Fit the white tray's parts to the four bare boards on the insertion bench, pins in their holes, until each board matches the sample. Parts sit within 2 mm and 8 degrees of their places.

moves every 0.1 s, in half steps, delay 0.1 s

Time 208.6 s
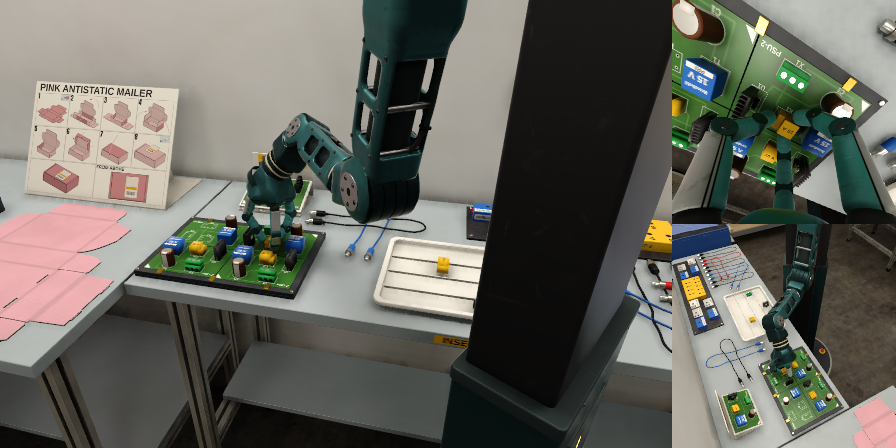C529 R468623460493600501597507476025t500480652i519511653m482510653e516564395

Rt500511495i485491492m516491491
hold
hold
R500496500
R499492498
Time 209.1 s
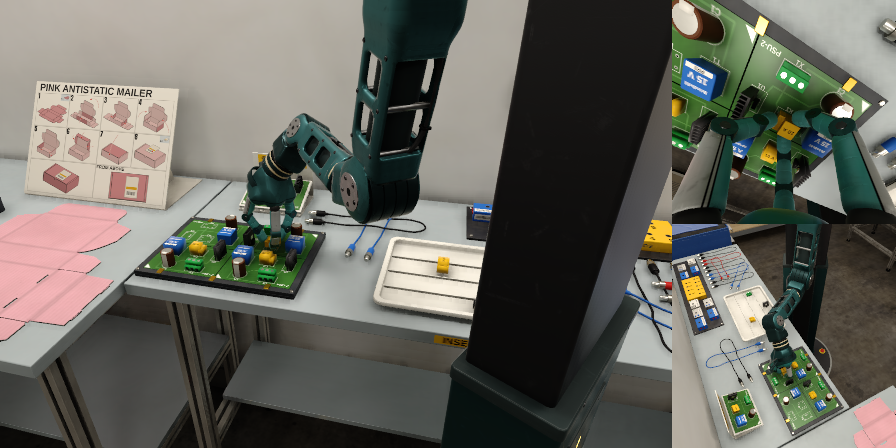C529 R468623460493600501597507476021t500482651i517510651m484509652e516564395

R497494500500502497500
R494498500499502493500
R496500501499502493500
hold
hold
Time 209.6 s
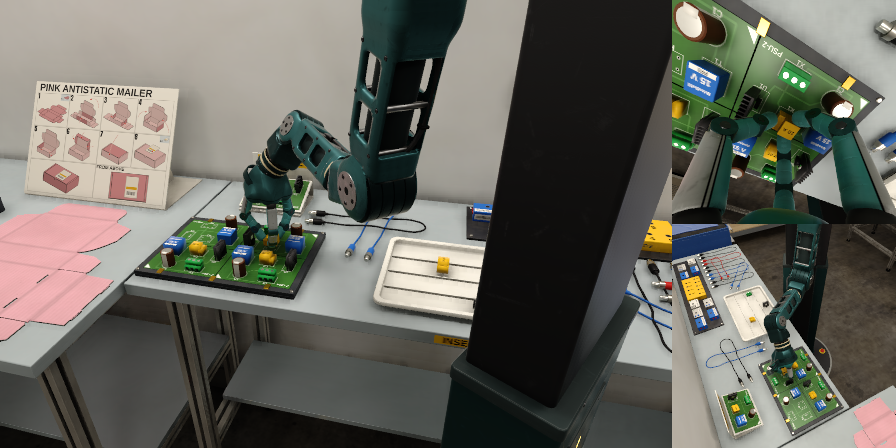C529 R467622460497600501597503475021t500482651i517510651m484509652e515564395

hold
R500502500
R500506500501500502500
R498508501
R500508500
hold
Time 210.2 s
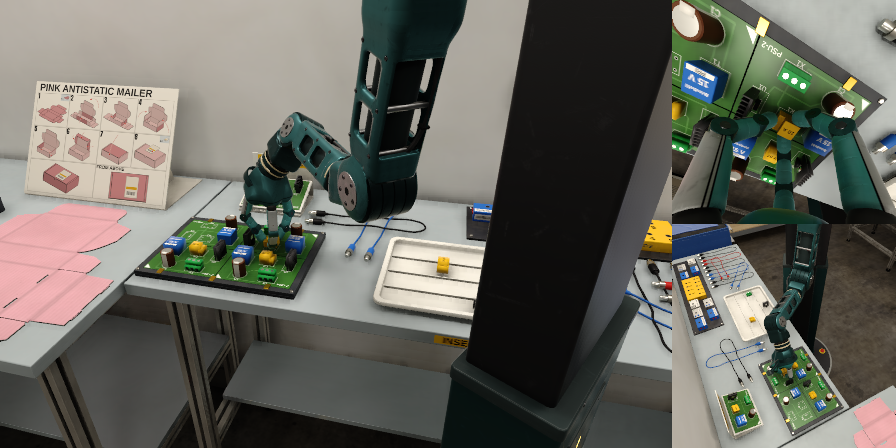C529 R467623460496600502597504475021t500482651i517510651m484509652e515564395

hold
hold
R499502498
hold
R497502497
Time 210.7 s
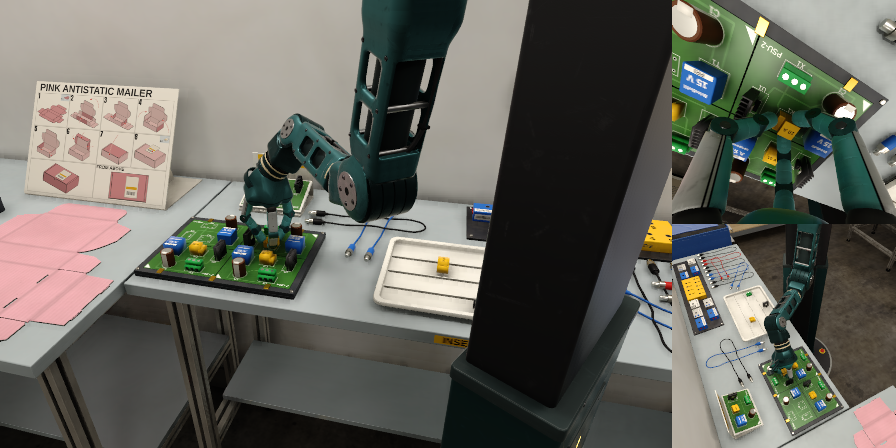C529 R467623460496600502597504475021t500482651i517510651m484509651e515564395

R499500498502502499500
R500502500
R501502502500500500500
hold
hold
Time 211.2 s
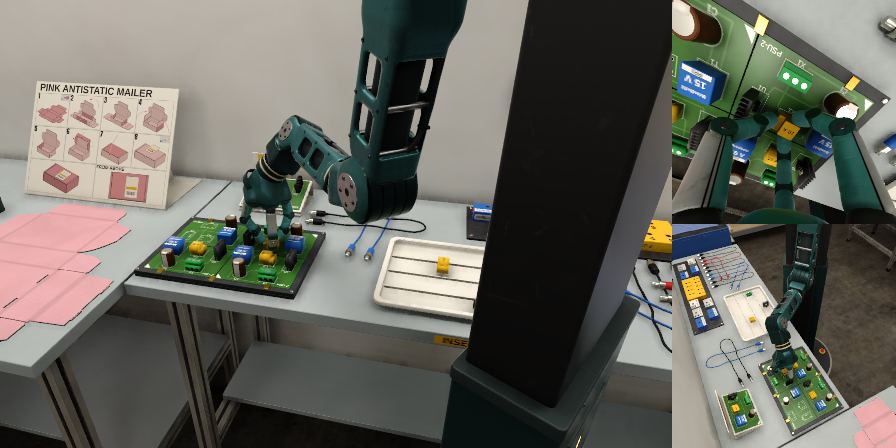C529 R467624460497600502597504474021t500482651i517510651m484509651e515564395

hold
R500502500
R500504500
R500504500
Rt500508497i485492492m515492492
hold
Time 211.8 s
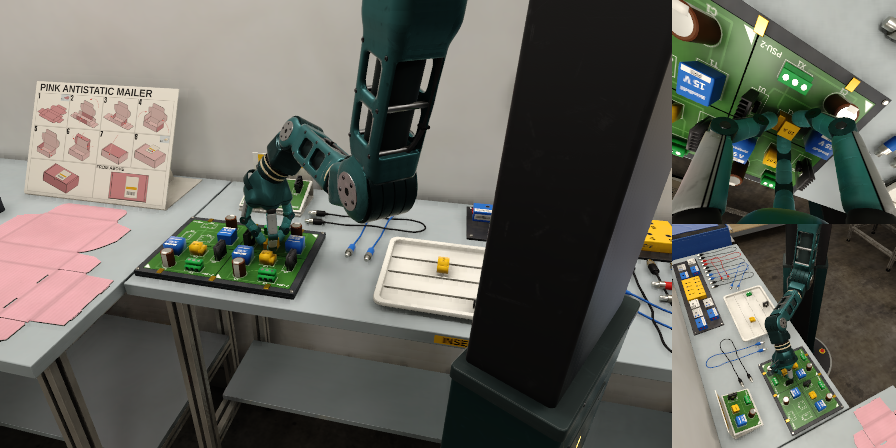C529 R467624460497600502597504474022t500482651i518510652m483510652e515564395

hold
Rt500504498i492496496m508496496
Rt500500499i500500501m501500500
Rt500499500i501500500m499500500
Rt500498500i501501500m499501500
Rt500498500i502501499m498501499
Rt500498500m498501500
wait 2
Rt500498501i501500501m498501501
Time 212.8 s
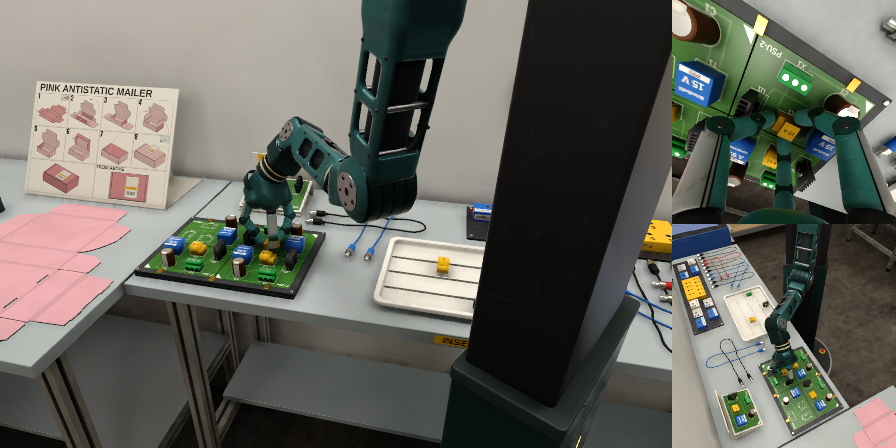C529 R467625460497600502597504474028t500479651i520512651m481511652e515564395

hold
R500498500t500497501
hold
hold
Ri501500500
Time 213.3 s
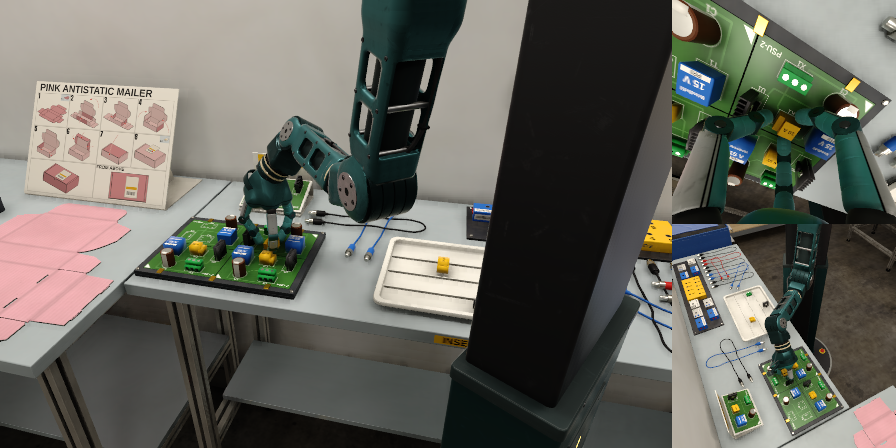C529 R467624460497600502597504474032t500476652i521512652m479512652e515564395

hold
Rm499501500
Rt500499500
R500494500
R500484500
R502466499
R506442498
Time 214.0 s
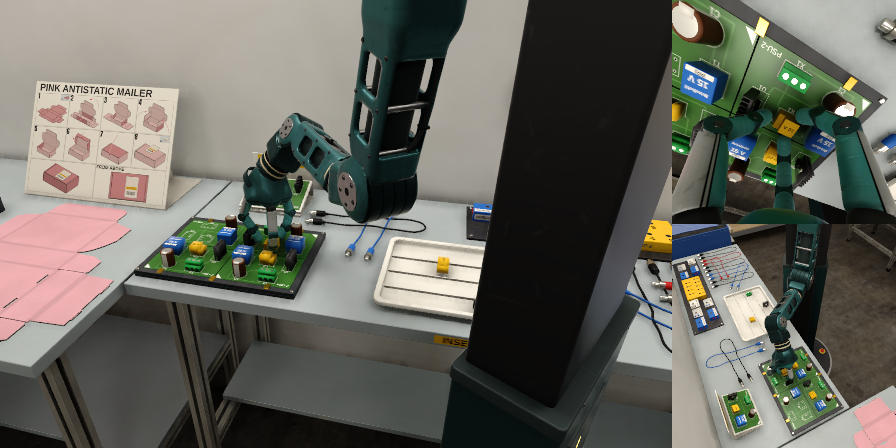C529 R467622460497600502597504474033t500475652i522512652m478512652e515564395

R522436492t500501500i498499499m502499499
R547450484t500505498i493496497m507496497
R576474475t500501500i499499500m502499500
R603490467497504500500t500504499i494497498m506497498
R620498462497508500500t500499502i503502502m497502502
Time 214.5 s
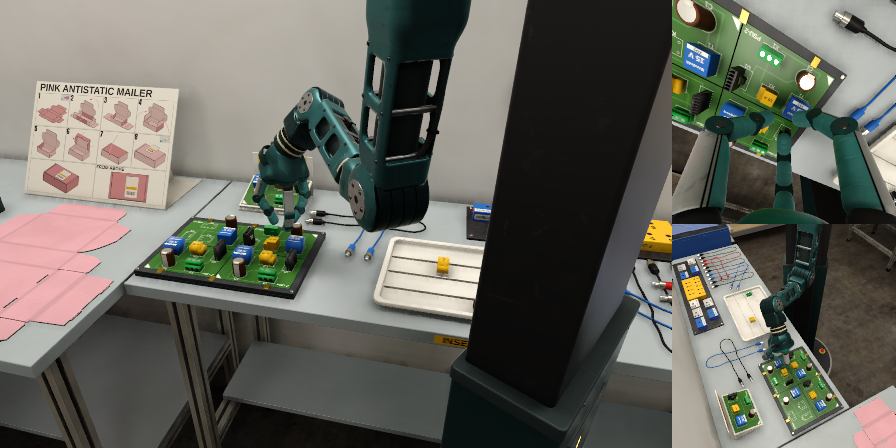C529 R482611455496600502596504473026t500477651i518510651m482510651e520565387

R627502458497512497500t500499501
R628502457497516497500
R630502458497522497500
R630502458497528497500
R630502458498532494500
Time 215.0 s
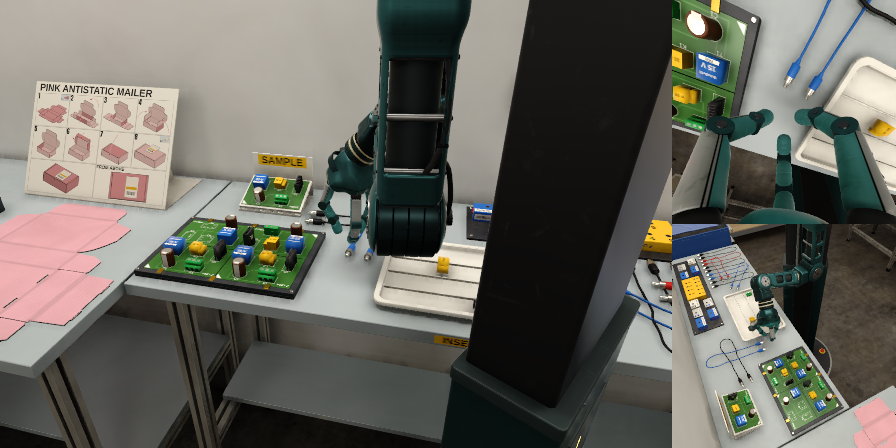C529 R511611445497600501592504460030t500477652i520512652m480512653e522565374

R633502458496536493500
R634500457495540494500
R634502457493542495500
R634502457492544494500
R634502457490542495500
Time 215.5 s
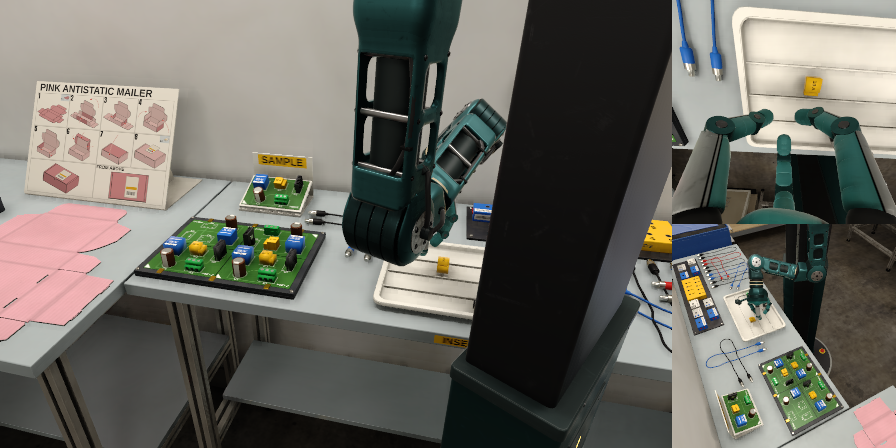C529 R545611434499600499574500432031t500476652i520512652m480512653e517565372

R636500456489540496500
R637500455489536499500
R634500454486530502500
R628500457485522504500
R621500457485516507500
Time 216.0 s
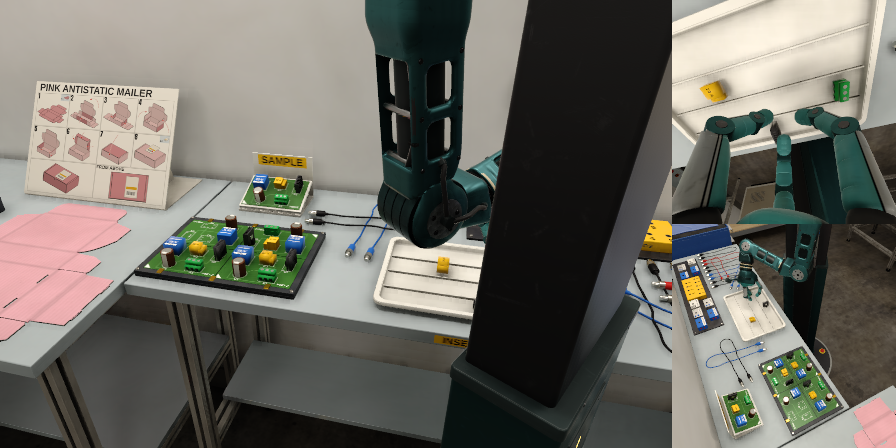C529 R581611422496599489548492413031t500476652i520512652m480512653e534565385

R601508464487510509500
R570520475486504512500
R537526485491500511500
R515522493494498505500
R503516497
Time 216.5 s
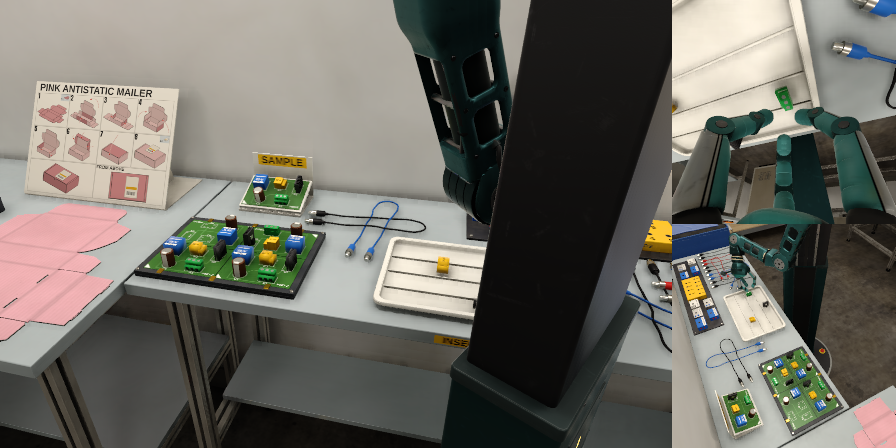C529 R597615415486597480545488412031t500476652i520512652m480512653e551560390

hold
R498502501502500499500
hold
hold
hold
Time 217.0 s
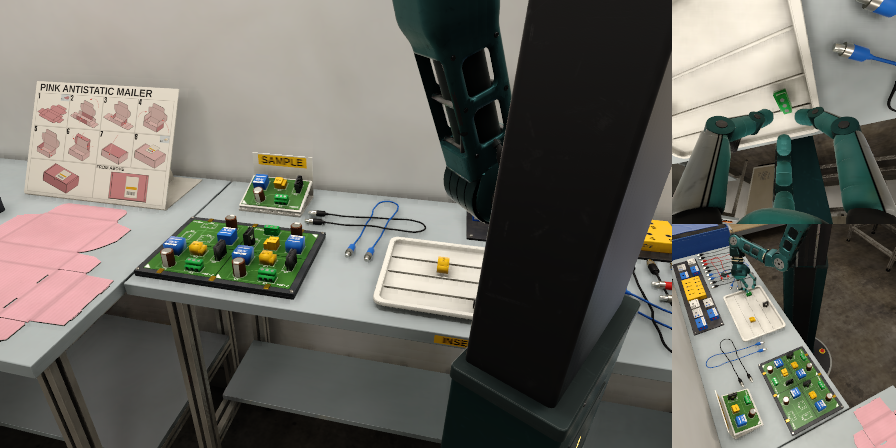C529 R597616415487597480546488412031t500476652i520512652m480512653e550560390

R500508500500492500500
R498516501500484500500
R498524501500474500500
R498530501500468500500
R500532500500468500500
